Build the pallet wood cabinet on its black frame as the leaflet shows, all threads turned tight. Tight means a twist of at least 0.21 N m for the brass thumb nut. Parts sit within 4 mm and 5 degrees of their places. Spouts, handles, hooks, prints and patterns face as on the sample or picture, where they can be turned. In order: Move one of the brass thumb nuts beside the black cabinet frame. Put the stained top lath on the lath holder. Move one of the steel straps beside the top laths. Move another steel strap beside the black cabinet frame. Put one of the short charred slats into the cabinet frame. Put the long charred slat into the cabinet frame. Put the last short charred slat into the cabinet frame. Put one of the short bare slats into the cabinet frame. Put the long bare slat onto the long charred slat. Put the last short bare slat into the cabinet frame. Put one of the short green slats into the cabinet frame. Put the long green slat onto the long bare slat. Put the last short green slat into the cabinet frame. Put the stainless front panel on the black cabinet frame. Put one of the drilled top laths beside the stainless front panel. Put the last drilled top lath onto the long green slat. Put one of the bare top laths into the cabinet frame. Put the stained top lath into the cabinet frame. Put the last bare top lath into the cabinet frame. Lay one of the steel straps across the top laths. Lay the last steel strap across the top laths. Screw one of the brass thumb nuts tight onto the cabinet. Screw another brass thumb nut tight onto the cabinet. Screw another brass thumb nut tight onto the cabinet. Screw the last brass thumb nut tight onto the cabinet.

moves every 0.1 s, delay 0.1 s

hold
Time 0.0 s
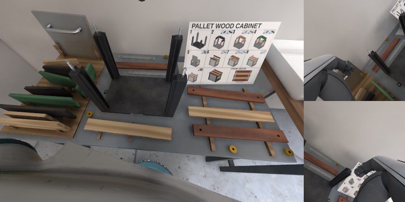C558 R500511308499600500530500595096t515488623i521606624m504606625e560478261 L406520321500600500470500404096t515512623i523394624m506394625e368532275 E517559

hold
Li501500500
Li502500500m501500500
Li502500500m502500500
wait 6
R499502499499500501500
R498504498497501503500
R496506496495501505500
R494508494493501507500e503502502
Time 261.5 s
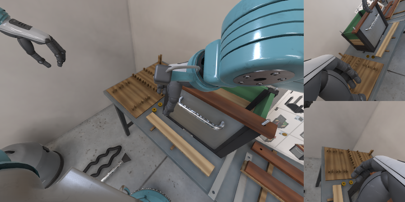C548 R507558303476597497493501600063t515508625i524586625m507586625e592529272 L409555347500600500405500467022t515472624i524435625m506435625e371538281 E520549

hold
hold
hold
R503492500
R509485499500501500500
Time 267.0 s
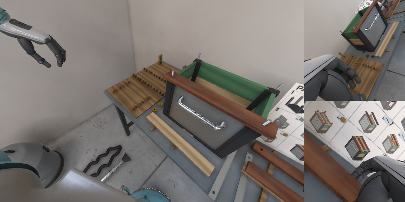C548 R652636261500600500576500565059t515509625i524584625m507583625e625544187 L409555347500600500405500467022t515472624i524435625m506435625e371538280 E520549

Rt500504500i500495500m500495500
Rt500504500i500495500m500495500
Rt500504500i500495500m500495500
Rt500503500i500499500m500499500
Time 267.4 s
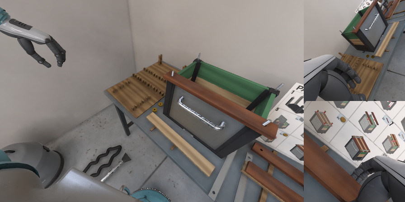C548 R652636261500600500576500565050t515513625i524578625m507578625e625544187 L409555347500600500405500467022t515472624i524435625m506435625e371538280 E520549

Rt500510499i500497500m500497499
Rt501516497i500495499m500495498
R500499500t501516497i499493499m500494498
R500492500t501517498i499491499m499491498
R500482500t501516498
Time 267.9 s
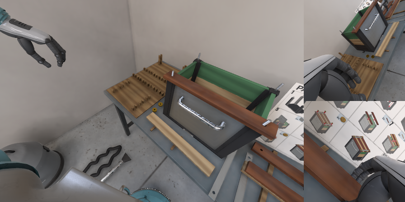C548 R652636261500600500576500565047t516515624i524578625m507578625e625544187 L409555346500600500405500467022t515472624i524435625m506435625e371538280 E520549

R500469501
R499458503
R498451505
R497448507
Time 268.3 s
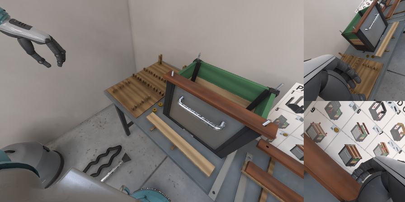C548 R652623262500600500576500565047t516515624i524577625m506577625e624539182 L409555346500600500405500467022t515472624i524435625m506435625e371538280 E520549

R496448510
R495448511
R493449513
R493449514500499500500
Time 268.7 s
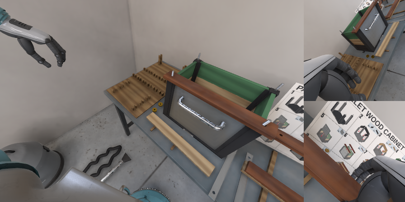C548 R651601265500600500576500565047t516515624i524577625m506577625e623535179 L409555347500600500405500467022t515472624i524435625m506435625e371538280 E520549

R492450516
R490451518
R487454522
R484457525
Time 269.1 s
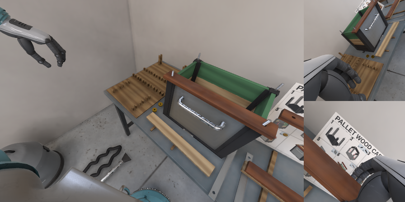C548 R647579272500600500575500566047t516515624i524577625m506577625e624536183 L409555347500600500405500467022t515472624i524435625m506435625e371538280 E520549

R479463529500499500500
R475470532e507507546
R472476536e504503550
R471480539
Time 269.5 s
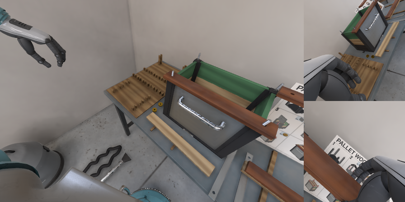C548 R638563284500600500575500567047t516515624i524577625m506577625e628540199 L409555346500600500405500467022t515472624i524435625m506435625e371538280 E520549

R469485540
R469488541
R469490542500499500500
R469492543
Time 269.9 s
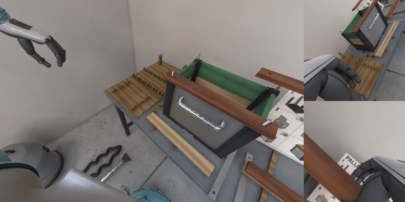C548 R625556302500600500575500567047t516515624i524577625m506577625e627540223 L409555346500600500405500467022t515472624i524435625m506435625e371538280 E520549

R470493543
R470494543
R470495543500499500500t500517498e476490541
R470496544e474489537
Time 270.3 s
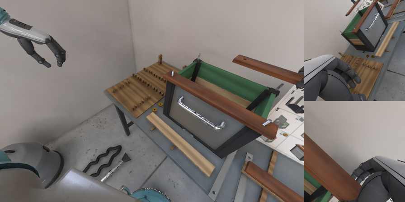C548 R613553321500600499574501567047t516515624i524577625m506577625e619539244 L409555346500600500405500467022t515472624i524435625m506435625e371538280 E520549

R470496544501498500500
R470498544
R471501543
R472504542501499499500
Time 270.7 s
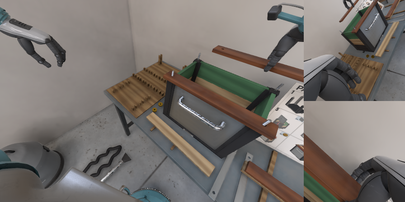C548 R600552340499600499573501569047t515515625i524577625m506577625e606534261 L409555346500600500405500467022t515472624i524435625m506435625e371538280 E520549

R476509535
R481514527501499500500
R490517516
R496517507
